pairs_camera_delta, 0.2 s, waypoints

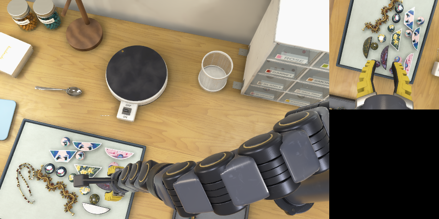R -126 178 772, -42 27 87, 6 -94 32, 37. Camera 865, 0 -31 -95

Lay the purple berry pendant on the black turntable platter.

position x=-1 y=+1 z=+4 rotation rx=+0.0 ry=+0.0 rz=+0.2 grip=-2
